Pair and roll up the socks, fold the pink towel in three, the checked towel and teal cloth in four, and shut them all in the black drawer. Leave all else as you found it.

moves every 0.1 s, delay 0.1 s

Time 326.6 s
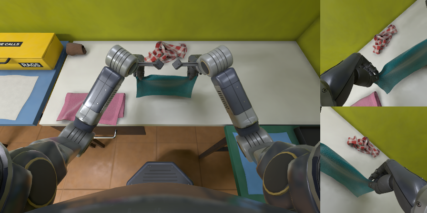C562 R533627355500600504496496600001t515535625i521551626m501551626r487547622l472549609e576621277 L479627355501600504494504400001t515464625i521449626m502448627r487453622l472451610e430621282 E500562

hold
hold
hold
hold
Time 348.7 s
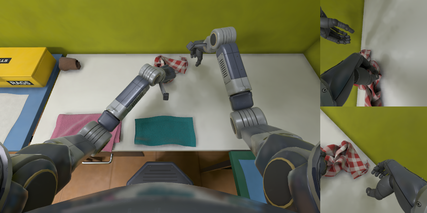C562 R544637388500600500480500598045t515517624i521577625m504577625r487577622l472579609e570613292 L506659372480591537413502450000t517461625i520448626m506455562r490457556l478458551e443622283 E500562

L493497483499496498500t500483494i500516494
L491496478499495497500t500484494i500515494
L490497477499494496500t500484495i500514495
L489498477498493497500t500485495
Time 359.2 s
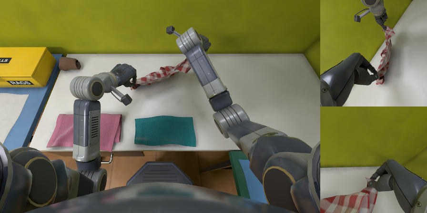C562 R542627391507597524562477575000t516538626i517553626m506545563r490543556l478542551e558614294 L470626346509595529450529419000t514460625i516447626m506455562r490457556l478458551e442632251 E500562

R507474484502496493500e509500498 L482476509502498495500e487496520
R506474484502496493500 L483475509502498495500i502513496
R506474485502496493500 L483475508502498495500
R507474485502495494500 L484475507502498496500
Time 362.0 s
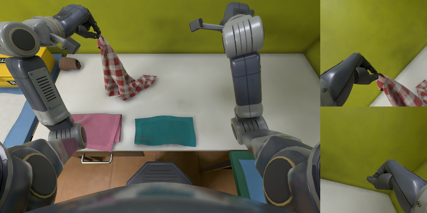C562 R554581366516585551526447581000t528549622i518545624m506543571r490540564l479539558e572615288 L447581362520585549468553421000t514461625i516447626m506455562r490457556l478458551e425619282 E500562

hold
Rt489493501i497506502r500500501
hold
Ri496507502
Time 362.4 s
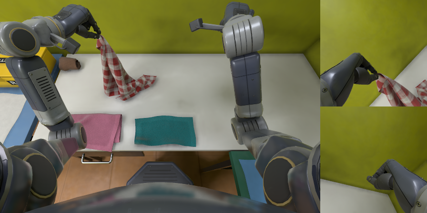C562 R554581366516585551526447580000t528549621i518546624m506543574r490541566l479539559e572615288 L447581362520585549468553421000t514461625i516447626m506455562r490457556l478458551e425619282 E500562

Rt490495501i496505501
Rt491496501i496505501m500500499r500500499
Rt491497501i496504501m500500498r500500498l500500499
Rt492497501m500500497r500500497l500500497
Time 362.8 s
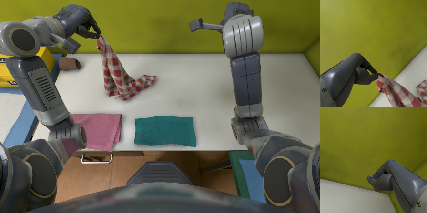C562 R554581366516585551526447580000t528549620i518544623m506543574r490541566l479539559e572615288 L447581362520585549468553421000t514461625i516447626m506455562r490457556l478458551e425619282 E500562

Rm500500497r500500497
Rt492496500i495505501m500500497r500500497
Rr500501498l500501499
Rt493496501l500501499
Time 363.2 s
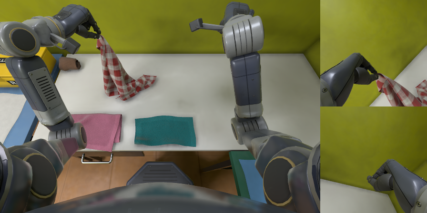C562 R554581366516585551526447580000t529549620i518544623m506543570r490541562l478539556e572615288 L447581362520585549468553421000t514461625i516447626m506455562r490457556l478458551e425619282 E500562

Rt493496501i495506502m500500499
hold
hold
hold
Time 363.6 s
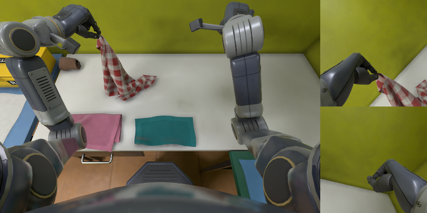C562 R554581366516585551526447581000t528548619i518545624m506543568r490541561l478540555e572615288 L447581362520585549468553421000t514461625i516447626m506455562r490457556l478458551e425619282 E500562

hold
Rt493496501
hold
Rt493484502i495509502m500500506r500499505l501499504
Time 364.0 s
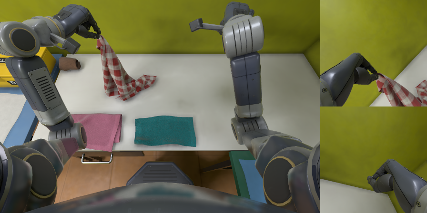C562 R554581366516585551526447581000t528548619i518545623m506543568r490541561l478540555e572615288 L447581362520585549468553421000t514461625i516447626m506455562r490457556l478458551e425619282 E500562

Rt493487502i495507502m500500504r500499503l501499503
Rm500500501r500500501l501500500
Rt497502499i497493497m500500497r500500498l500500498
Rt499512497i501481493m500500497r500500497l500500498
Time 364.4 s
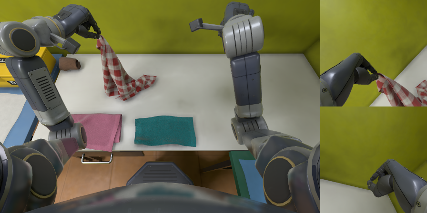C562 R554581366516585551526447580000t522535620i516553626m506543572r490541564l479540558e572615288 L447581362520585549468553421000t514461625i516447626m506455562r490457556l478458551e425619282 E500562

Rt499517495i501481492m500500497r500500497l500500498
Rt499514496i498485493m500500497r500500497l500501498
Rt498506498i491498498m500500497r500500497l501501498
Rt498499500i490505501m500500497l500501498
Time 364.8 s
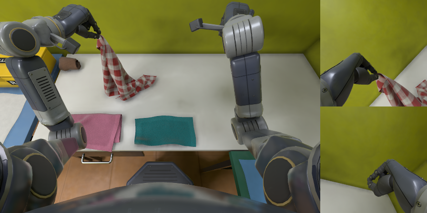C562 R554581366516585551526447580000t521537621i525545624m506543568r491541560l479540555e572615288 L447581362520585549468553421000t514461625i516447626m506455562r490457556l478458551e425619282 E500562

Rt498498500r499501498l500501498
Rm500501499r499502499l500500499
Rt499504499i499494498m500501502r500501501l500499501
Rt500513497i502485494m500500501r500500501
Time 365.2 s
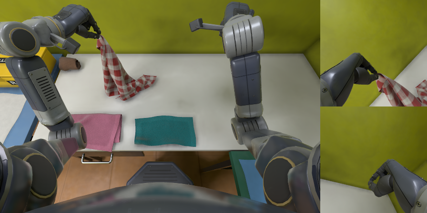C562 R554581366516585551526447581000t519536621i517550625m506544565r490542558l479541553e572615288 L447581362520585549468553421000t514461625i516447626m506455562r490457556l478458551e425619282 E500562

Rt500517495i502481492m500500499r500500499l500500499
Rt500510497i500488495m500500497r500501497
Rt499501499i494498499l500501498
Rt499498500i497502500m500501498
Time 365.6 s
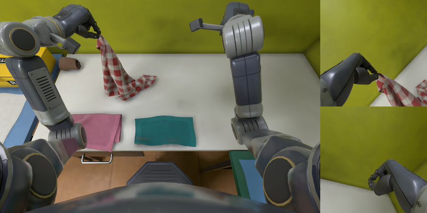C562 R554581366516585551526447581000t518538622i517547624m506544564r490542557l478541552e572615288 L447581362520585549468553421000t514461625i516447626m506455562r490457556l478458551e425619282 E500562

Rm500500501r500500501l501500501
Rm500500503r500499502
Rr500499503l501499502
Rm500500503l500499502
